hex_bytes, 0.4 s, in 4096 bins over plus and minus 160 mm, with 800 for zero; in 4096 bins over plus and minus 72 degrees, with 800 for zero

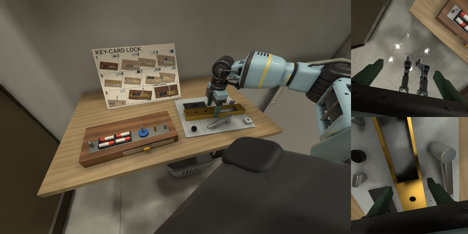R 184 404 488, 0 100 0, 17 0 -99, 76. L -292 166 22, 0 100 0, 76 0 65, 110. Base. Head -40 43. Camera 449, 0 69 73, 100 0 0

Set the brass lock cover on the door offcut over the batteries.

7F37FC8D5800800800501800800800800800800000800800800800800
